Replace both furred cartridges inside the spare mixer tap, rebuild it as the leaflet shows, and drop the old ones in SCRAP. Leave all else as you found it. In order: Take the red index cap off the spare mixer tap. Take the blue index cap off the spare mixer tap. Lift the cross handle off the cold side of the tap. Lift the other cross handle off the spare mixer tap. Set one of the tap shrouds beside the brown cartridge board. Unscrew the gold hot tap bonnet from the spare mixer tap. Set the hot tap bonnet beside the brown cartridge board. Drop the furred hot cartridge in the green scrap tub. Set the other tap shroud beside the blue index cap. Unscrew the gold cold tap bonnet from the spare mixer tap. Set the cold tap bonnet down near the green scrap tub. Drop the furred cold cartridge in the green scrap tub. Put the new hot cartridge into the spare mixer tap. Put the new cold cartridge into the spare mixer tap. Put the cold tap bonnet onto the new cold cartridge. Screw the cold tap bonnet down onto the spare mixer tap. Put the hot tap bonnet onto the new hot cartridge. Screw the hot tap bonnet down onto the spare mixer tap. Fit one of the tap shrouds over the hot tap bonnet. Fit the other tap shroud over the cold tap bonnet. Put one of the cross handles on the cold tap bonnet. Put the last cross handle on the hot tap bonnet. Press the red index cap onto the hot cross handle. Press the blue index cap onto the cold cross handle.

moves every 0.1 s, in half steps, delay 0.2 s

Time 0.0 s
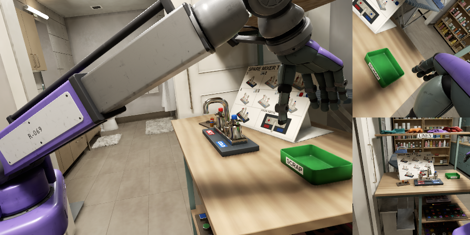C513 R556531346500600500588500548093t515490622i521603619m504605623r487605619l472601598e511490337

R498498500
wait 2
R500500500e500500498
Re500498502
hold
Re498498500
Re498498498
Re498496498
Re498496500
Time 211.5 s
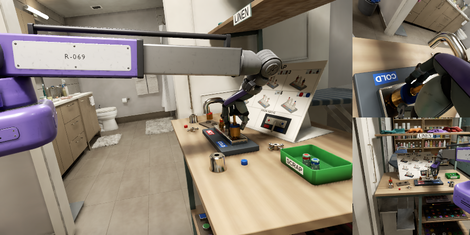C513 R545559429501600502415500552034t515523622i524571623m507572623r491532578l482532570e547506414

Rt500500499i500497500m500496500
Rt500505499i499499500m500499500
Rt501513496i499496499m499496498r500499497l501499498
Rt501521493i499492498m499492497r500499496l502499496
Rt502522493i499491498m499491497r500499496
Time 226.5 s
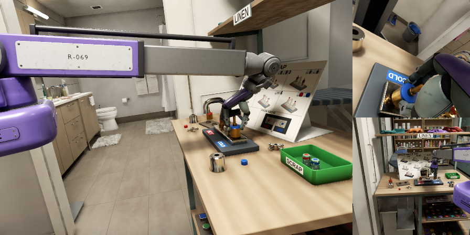C513 R545560429499600501402498521026t515526622i525567623m506567622r491530573l484531563e549507420

R498496498500524500500r500499496
R498496498500568500500r500499496
R498496498500604498500r500499496l500501498
R498496498502618498500
R498496498502622500500r500500496
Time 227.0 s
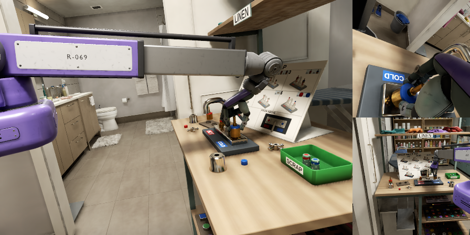C513 R545560429499600501416499555026t514526622i525566623m506567622r492528568l483530559e546507411

R498496498502622500500
R498496498502622500500
R498496498500622498500
R498496498500622498500t506529488i496483495r500500497l501500500
R498496498500624498500
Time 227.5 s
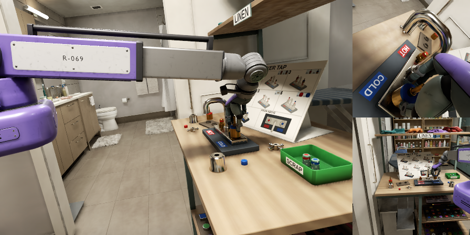C513 R545561429500600501502499600026t514526622i526566623m506567622r492528566l483531557e523506397

R498496498500620498500
R498496498499616496500
R498496498499612496500
R496496499499606496500
R496496501500602498500
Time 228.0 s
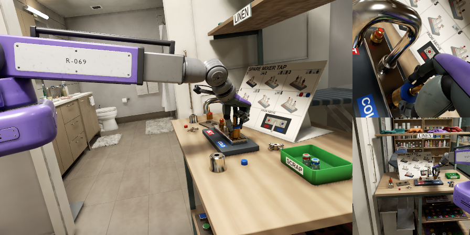C513 R545561429500600500585500553026t516526622i525567623m506567622r492528564l483531556e499506405

R498496500498606498500
R498496500498612498500i496481495r500501498
R498496500498618498500
R500496500498620498500
R500496500498622500500
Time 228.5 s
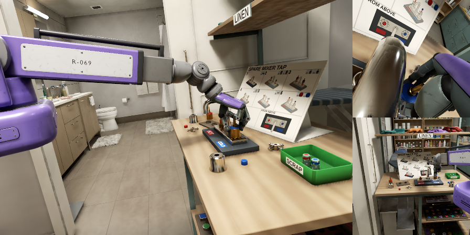C513 R545561429500600500594499466026t516526622i524568623m506567622r492529564l483531556e495506425

R500496498498620500500
R498496500498600500500
R498496498498574500500
R498496498498556502500
R498496498498548502500
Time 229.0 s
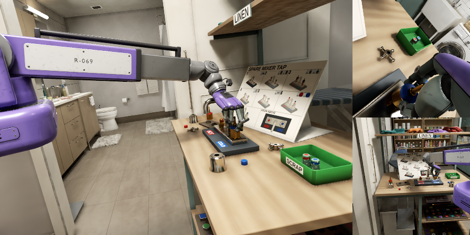C513 R545561429500600499534499406026t514526622i524567623m506568623r492529564l483531556e510507442

R498496498498548502500
R496496499500548502500
R496496499500548500500
R498496498500546500500t512529489
R500496498500534502500
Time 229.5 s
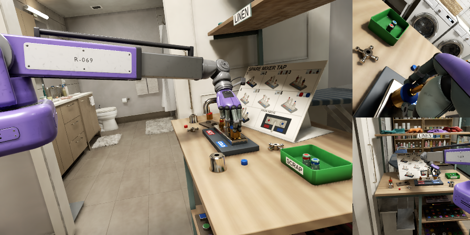C513 R545561429499600498499498400026t510527621i524567623m507568623r492529564l483531556e519507446

Rt515529488i497480494
hold
R500496500500502500500t517529488
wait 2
R500496500500514500500t517530488i495480494
R500496500500526500500
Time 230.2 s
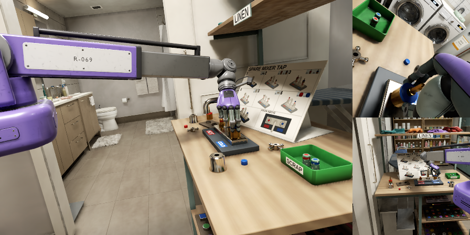C513 R545561429498600499481498402025t509527621i526566623m506567622r492529564l483531556e525507446

R500496498500524500500t518530488i495479494
hold
hold
hold
R500496500t506516496i497490498m500493498r500500499
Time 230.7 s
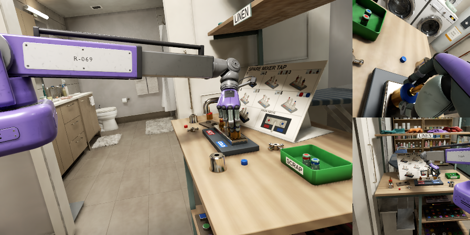C513 R545561429498600499469498405026t515526622i525566623m506567622r492529564l483531556e528507446

R500498500t499500500i500500499m500501500r500499500l499500500
Ri500501500r499500500l499500500
Rt500499500r500500499l501500500
Rm500500499r500501500l501500500
Rt500499500i499500500
Rt500495499i500504499m500504499r500500501l500500501
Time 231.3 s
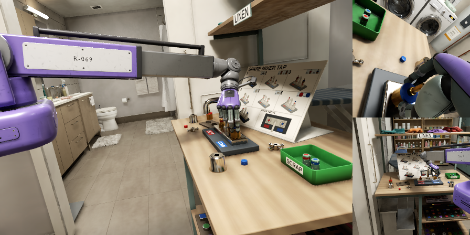C513 R545561429498600499469498405031t515524622i525569623m506570622r492529565l483531556e529507446

Rt500493499i499509499m500509500r500500505l500500506
R498494498t500492500i499513499m500513500r500499506l500499508
R498486498i499508500m500508501r499502509l499501507
R498474498i500503500m500502500l500501505
R500464498500492500500r499502505
R500472498500456500500i500499500m500499500r500501504l500501506
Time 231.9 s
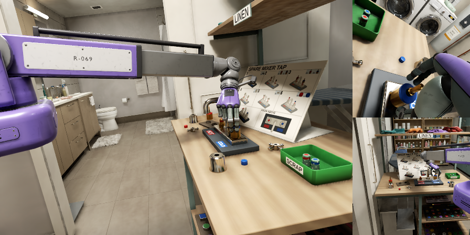C513 R545559429498600499469498405051t515515622i524581623m506581623r492530574l482531564e529505446

R500486498502414498500
R496496499500388500500l499501505
R498498498500380498500l500501502
R498498498500380498500
R498492498500386498500
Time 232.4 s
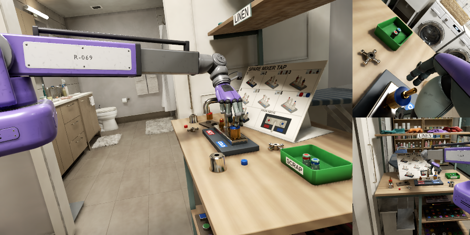C513 R545555429498600498524499403051t515515622i524580623m506580623r492531578l482532570e516502445

R498466498500424498500
R498436498502466498500
R500410500502486498500
R498400502500486500500
R498406516500476500500
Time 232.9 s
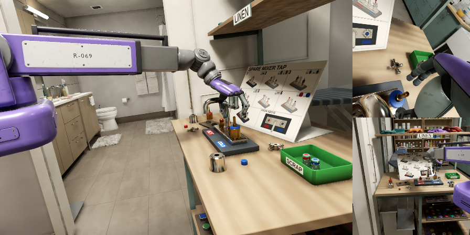C513 R545545429500600498578499438051t515515622i524580623m506580623r492531578l482532570e498493433

R496422533500468500500
R495442553500462500500
R494456572502460500500
R494470590502460500500
R494484602502460500500
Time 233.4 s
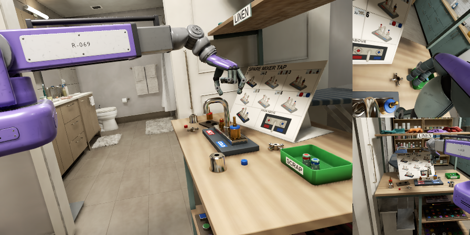C513 R544527439501600498592499461051t515515622i524580623m506580623r492531578l482532570e495478435

R492496608502462500500
R493504612502464502500
R493512614502466502500
R493520614502468500500
R491524612502468500500
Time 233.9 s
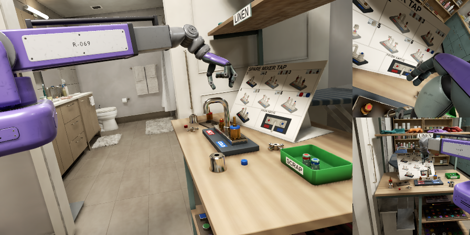C513 R543526463500600498599499488051t515515622i524580623m506580623r492531578l482532570e494477447

R491528612502468500500
R493530610502470500500
R493532610502470500500
R493534610502470502500
R492536608502470502500
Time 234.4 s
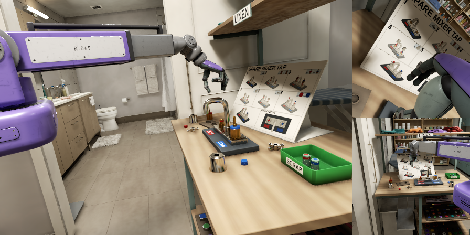C513 R542534493501600499598499518051t515515622i524580623m506580623r492531578l482532570e495483469

R492538608502468500500
R492542608502468500500
R492546606502466500500
R494546602502464502500
R493544596502462502500
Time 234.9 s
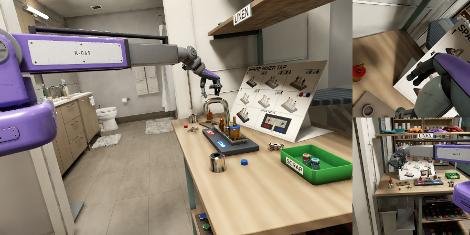C513 R540543520501600499590500543051t515515622i524580623m506580623r492531578l482532570e499492487

R496544587502462502500
R496538571502460500500
R497534555502462500500
R498526533502466500500
R498516516502474502500
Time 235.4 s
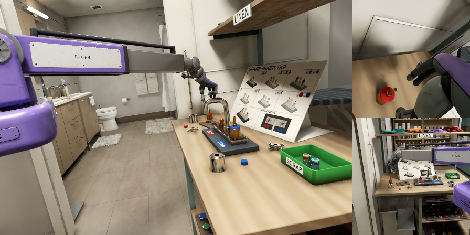C513 R539554541501600499572500570051t515515622i524580623m506580623r492531578l482532570e504500500

R498506502502484502500
R500502498
hold
hold
hold
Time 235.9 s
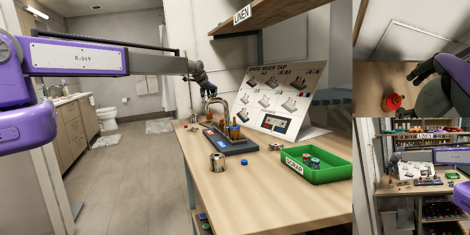C513 R539556543500600500562500578051t515515622i524580623m506580623r492531578l482532570e507503501

hold
hold
R499498496
hold
R499498496
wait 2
R497520496
R497544496
R500558498
R500556498t500501500i500497500m500499500
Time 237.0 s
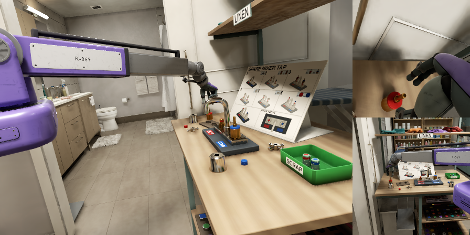C513 R539561543500600500562500578051t515515622i524580623m506580623r492531578l482532570e507507500

R499548496t500504500i500494500m500495500
R499534496
R500518498i500495500m500495500
Rt500502500i500496500m500496500
Ri500496500m500496500
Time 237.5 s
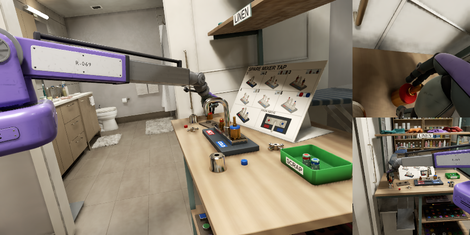C513 R539571542500600500562500578042t515518622i524574623m506575623r492531578l482532570e508516500

Rt500502500m500496500
Rt500505500i500497500m500496500
Rt500505500i500497500m500496500
Rt500505500i500497500m500496500
Rt500505500i500496500m500496500
Rt500504499i499500500m500499500
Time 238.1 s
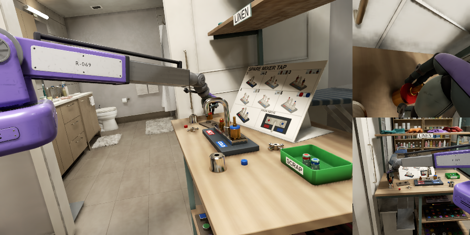C513 R539572543500600500562500578032t515522622i524570623m506569623r492531578l482532570e508516500

Rt501512496i499496499m500496498r500499497l501500498
Rt502520493i499492498m500492496r500499496l501499496
R499494496t502521493i499490498m500489496r500499496
R499486496500496500500i499489498r500499496l501499496
R500476484500488500500t501519494r500499496l502500496
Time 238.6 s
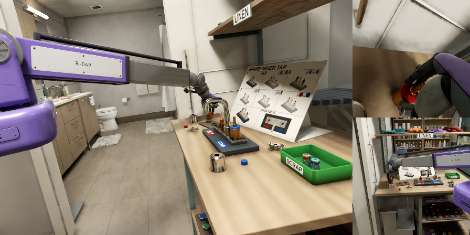C513 R539572543500600500562500578027t516526621i524569623m506568622r492530575l483531567e507516500

R501468460500478500500r500499496
R501462429500470500500r500499496l501500496
R503458405500468500500
R503458391500470500500r500499496l500499496
R504460382500472500500r500499496l500500497
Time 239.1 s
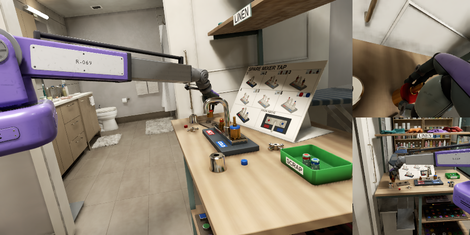C513 R539565531500600500547500588027t515526622i524568623m506568623r492529570l484531561e511510488

R504462382500474500500
R504464380500476500500r500500496l500500498
R504466380500478502500
R504466380498478502500
R504468380498476502500
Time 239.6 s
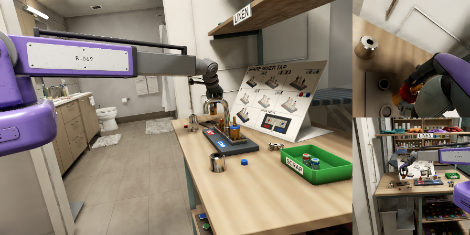C513 R540556503501600501527499596027t515526622i524568623m506568623r492528565l483531557e515503461

R504472380498474500500r500501498
R504476380498472500500
R504480382498468500500
R503488403500466502500
R501498435500470502500
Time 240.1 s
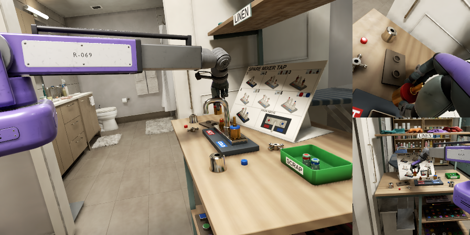C513 R541550475501600500505500600027t515526622i524568623m506568623r492529564l483531556e520497436

R499504466498458502500
R500504486498436500500
R501500496498414500500
R502498500500404500500
R500496500498402500500
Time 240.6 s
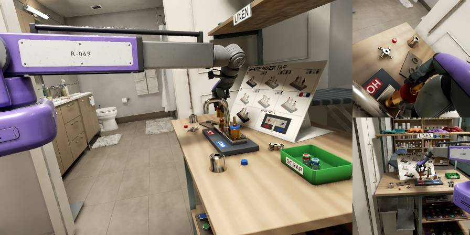C513 R541551466501600500461500592027t515526622i524568623m506568623r493529564l483531556e531498433

R498496500498404502500
R500496498498424502500
R500498498498458502500
hold
hold
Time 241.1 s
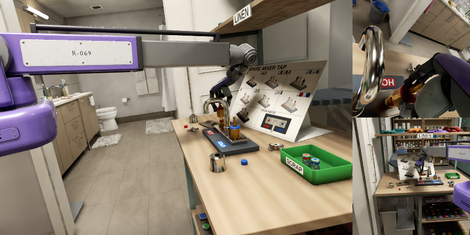C513 R541550466500600501413500549027t515526622i524568623m506568623r493529564l483531556e543498444

hold
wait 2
R500504500500500502500
R500512500501500504500
R502518500
R500522498
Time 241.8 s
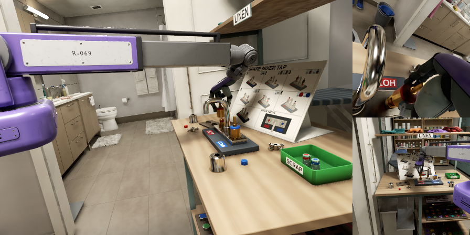C513 R541551466499600500412499547027t515526622i524568623m506568623r493529564l483531556e545499446

R500524498
R498526498
R500522498
R500516498
R500506498
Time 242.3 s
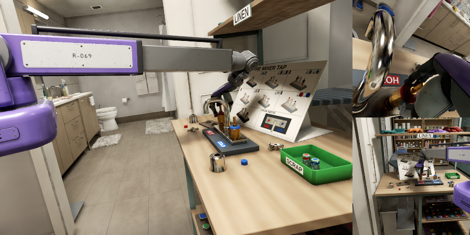C513 R541558466498600500412498547027t515526622i524568623m506568623r493529564l483531556e545505446

hold
hold
R500498498500508500500
R500498498500516500500
R500498498500520500500
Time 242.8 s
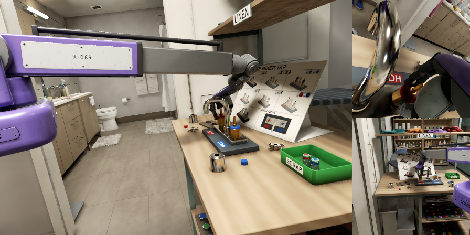C513 R541559466498600500412498548027t515526622i524568623m506568623r493529564l483531556e546506446

R500498498500526500500
R500498498500554500500
R500498498500588498500
R500498498500608498500
R499498496502612498500
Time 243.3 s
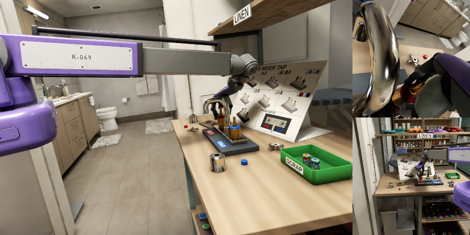C513 R541559466497600500437498577027t515526621i524568623m506568623r493529564l483531556e540506438

R499498496502614500500
R497498496502614498500
R497500496500612498500
R497500496500612498500
R497498496500612498500t502518495i498489498m499488496
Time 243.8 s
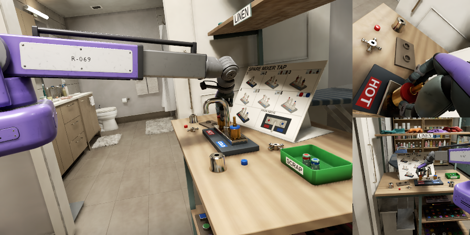C513 R541559466499600502517498598027t515526621i524568623m506568623r493529564l483531556e520506428

R497498496500612498500
R498498498500608498500
R498500498498606498500
R498500498498608498500
R498500498498610498500
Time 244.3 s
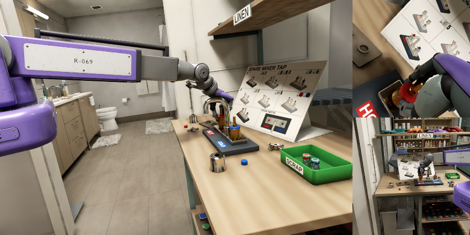C513 R541560466500600503593498537027t516526622i524569623m506568623r493529564l483531556e495505438

R498500498498612498500
R498500498496614501500
R498498498496614501500
R498498498496616501500
R498498498496616503500
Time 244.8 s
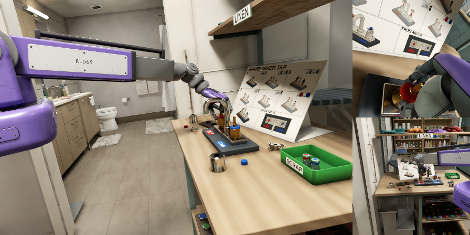C513 R541560466503600502585499448027t516526622i524568623m506567623r493529564l483531556e494506461

R498498498498614502500
R498500500498614502500
R498500500498614502500t500516496i498490498m500491497
R500500500498614502500t500507498i499496499m500496498
R500500498500608502500t500499500i500501500m500501500r500500501
